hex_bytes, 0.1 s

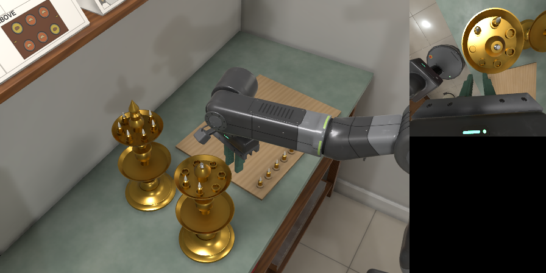R 39 800 689, 0 100 0, -64 0 77, 22. Base. Camera 1912, -3 72 70, 100 4 0

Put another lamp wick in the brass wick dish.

6F0826890801807885CDC800800800
